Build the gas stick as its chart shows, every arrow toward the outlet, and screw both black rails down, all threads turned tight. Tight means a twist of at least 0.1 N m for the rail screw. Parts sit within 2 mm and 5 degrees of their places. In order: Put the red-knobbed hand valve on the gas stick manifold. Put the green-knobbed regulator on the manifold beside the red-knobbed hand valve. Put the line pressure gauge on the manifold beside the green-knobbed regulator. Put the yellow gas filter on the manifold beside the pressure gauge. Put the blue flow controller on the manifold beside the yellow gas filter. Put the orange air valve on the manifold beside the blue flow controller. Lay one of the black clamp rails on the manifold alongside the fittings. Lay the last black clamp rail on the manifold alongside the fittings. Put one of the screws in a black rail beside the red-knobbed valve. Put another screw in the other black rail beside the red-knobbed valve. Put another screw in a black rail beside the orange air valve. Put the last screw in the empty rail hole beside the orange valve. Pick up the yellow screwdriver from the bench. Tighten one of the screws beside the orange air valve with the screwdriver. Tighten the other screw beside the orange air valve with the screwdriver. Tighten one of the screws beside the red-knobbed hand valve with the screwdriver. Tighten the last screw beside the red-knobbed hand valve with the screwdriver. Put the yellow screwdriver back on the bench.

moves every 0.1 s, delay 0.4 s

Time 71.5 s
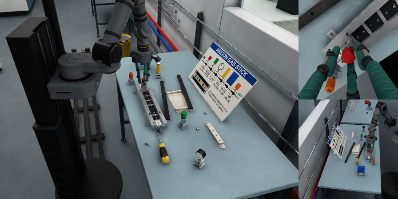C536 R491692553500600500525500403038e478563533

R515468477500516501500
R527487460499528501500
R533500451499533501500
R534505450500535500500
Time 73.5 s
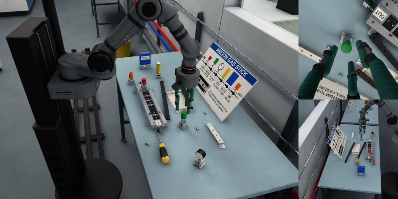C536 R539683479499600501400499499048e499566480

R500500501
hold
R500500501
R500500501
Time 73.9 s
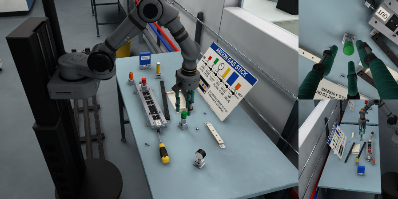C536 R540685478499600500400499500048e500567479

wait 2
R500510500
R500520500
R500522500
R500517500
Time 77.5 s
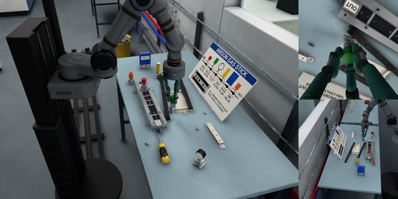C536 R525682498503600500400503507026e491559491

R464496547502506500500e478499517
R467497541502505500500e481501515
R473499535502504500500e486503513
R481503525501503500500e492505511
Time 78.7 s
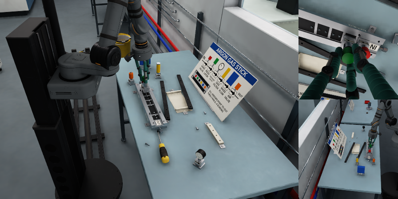C536 R493682541507600502403506525026e472555516

R499504502500500501500
R499505501
R500504501
R500503501e500504499
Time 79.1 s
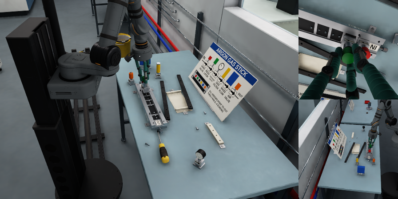C536 R493682542507600502403506525026e472555517

R500502500e500505498
R498501499e499503498
R498500499500500501500
R501500500499500503500
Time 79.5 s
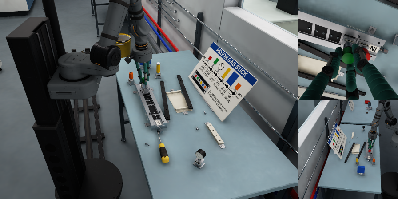C536 R492684542506600502403505525026e473557519

R503501501499500505500
R503501501499500504500
R502502501500500502500
R501503501500500501500
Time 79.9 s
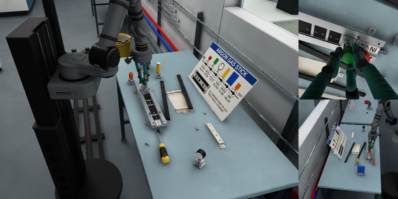C536 R492685542505600502403504525026e473558518

R501503500
hold
R500500500
hold
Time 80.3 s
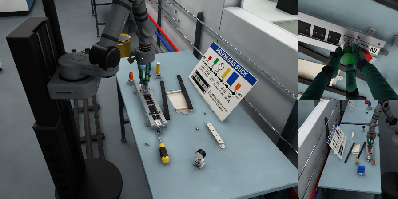C536 R493687542499600501403499525026e477560519

hold
R500501500500500500512
hold
hold
hold
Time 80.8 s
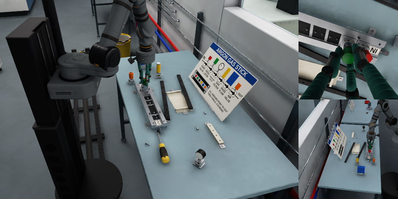C536 R494687543499600500403499525026e478560520

hold
hold
R500490500
R500477499
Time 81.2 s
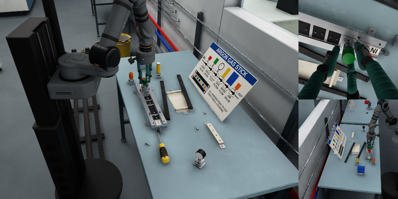C536 R494687543499600501403499525038e478561520

R500462498
R502456494500499500510
R510468477500497500500
R519486460499495500500
R525499450499494500500
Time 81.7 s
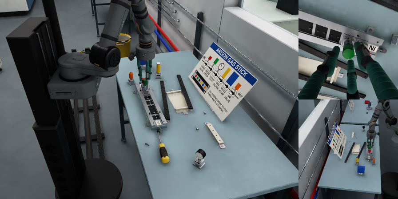C536 R494681542499600501403499525038e475558517

R526505448500493500500
R525507448500493500500
R525507448499493499500
R526507448499493499500
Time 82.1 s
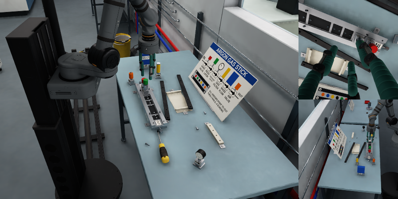C536 R499669530500600501402499519048e470552503

R525507448499493499500
R525507448499493499500
R525506448499493499500
R525506448499493499500
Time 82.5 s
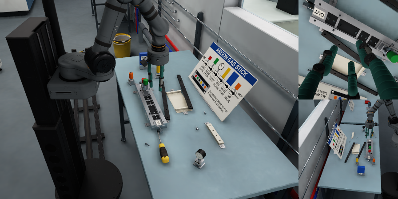C536 R510672507499600501400499509048e474553491

R525506448499493499500
R525507448499493499500
R525507448499494499500
R525506448498494499500
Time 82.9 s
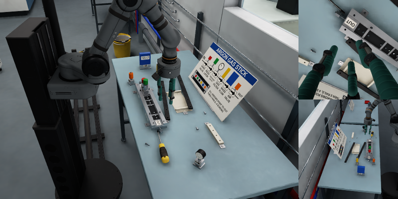C536 R521675484499600501400499498048e481557479

R525506449499493499500
R525506449499493499500
R525507448499493499500
R525507449499493499500
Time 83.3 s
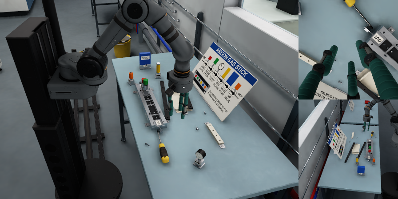C536 R531678461499600501401499488048e487563466

R524506451499493499500
R521507458499494499500
R518508466499496499500
R512510478499497499500
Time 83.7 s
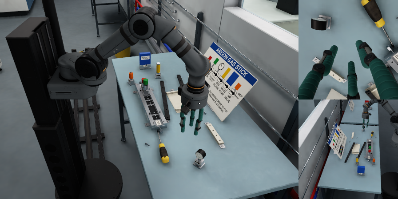C536 R542681438499600501403499477048e495572454

R507512489
R503508497
hold
hold
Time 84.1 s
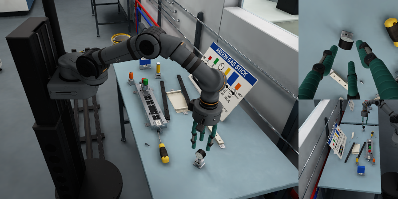C536 R550685421499600501405500470048e501585444

hold
R500507500
R501515499499500501500
R501521499
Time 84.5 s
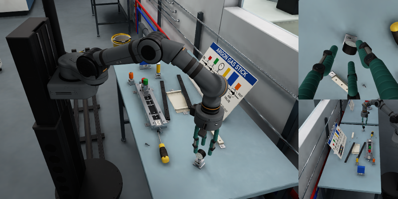C536 R551688419500600500405500469048e502589442

R501522500
R500517500
R500511500
R500505500
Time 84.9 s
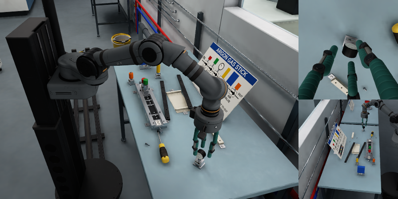C536 R551692419499600500405499469048e503591442

R500502500
hold
R500500500500500500460
R500500500500500500460
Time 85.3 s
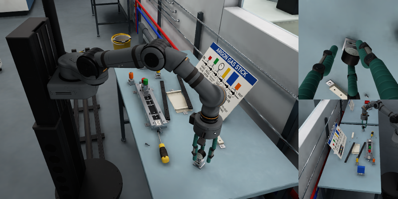C536 R551699419499600499405499469048e505595442

R500500500500499500460
R500500500500499500460
R500500500500500500463
hold
hold
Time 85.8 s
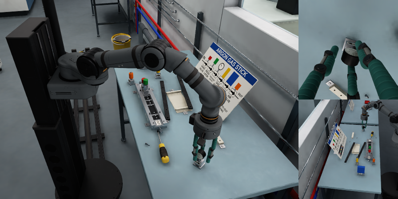C536 R551699419499600499405499469041e505596442

hold
hold
hold
hold
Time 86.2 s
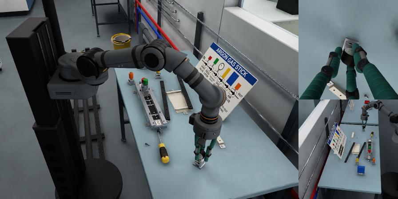C536 R551699419499600499405499468027e505596442

hold
R498491505500501500500
R494483512500502500500
R486480526500504499500
R478482541501506499500
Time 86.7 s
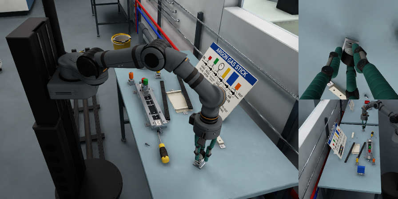C536 R551699419499600500405499468026e505596442

R475486549501507500500
R474490551501508501500
R473493552501508501500
R472493552502508501500e484478526
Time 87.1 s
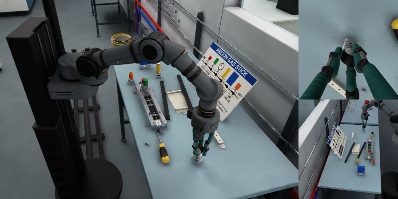C536 R548694425500600499404500472026e502587445

R472493553502508500500e484481526
R473493552501508500500e484482528
R473493552501508500500e486483530
R473493552502508501500
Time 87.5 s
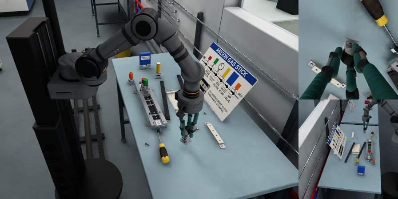C536 R538689447502600499401502483026e495572457

R474492552502508501500
R474492552501508500500
R473493552501508500500
R473493553501508500500
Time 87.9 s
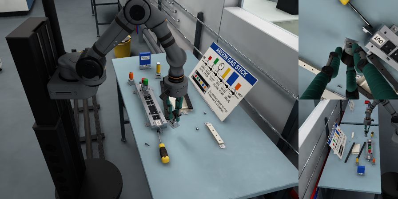C536 R526686470503600500400503495026e488564470

R473493552501508500500
R473493552501508500500e484495529
R474495552502508500500e484498525
R474498549502508500500e488501527
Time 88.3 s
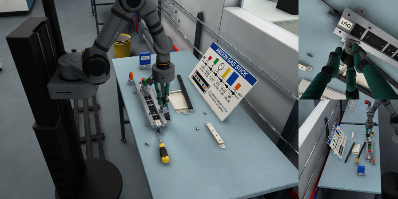C536 R514683493504600500400504508026e482558484

R479507541502506500500e495507526
R485517532501505501500e502512525
R491519517501503501500
R497516506
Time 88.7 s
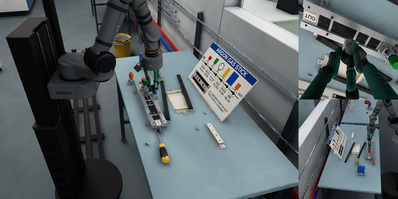C536 R503680516506600500402506520026e474555497

R500509501
hold
hold
hold
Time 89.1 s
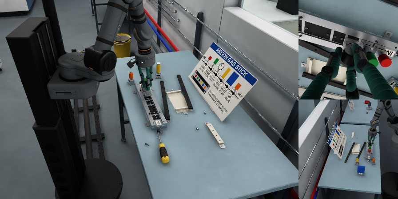C536 R496686530506600500404506527026e474559508

R500500500
R500502501
R500504502499500500500
R500504501
R499502500
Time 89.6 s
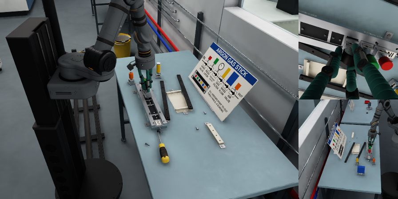C536 R496688530506600501404505527026e475560510

R497500499
R498500499500500501500
R501501500499499503500
R502502501499500504500
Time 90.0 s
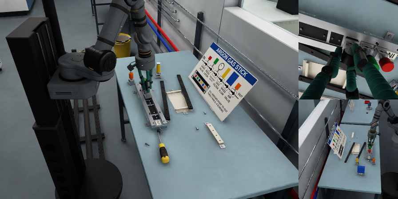C536 R496690530506600500404505527026e476561511

R502502502499500504500
R502502501
R501503500500500501500
R501503500
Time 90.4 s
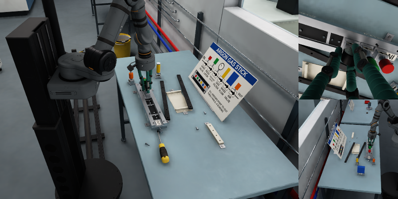C536 R496690530504600500404504527026e478562512

hold
hold
hold
R500499500
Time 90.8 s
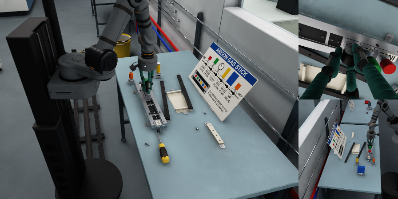C536 R496692531499600499404500527026e481563513

hold
hold
hold
R500500500500500500512
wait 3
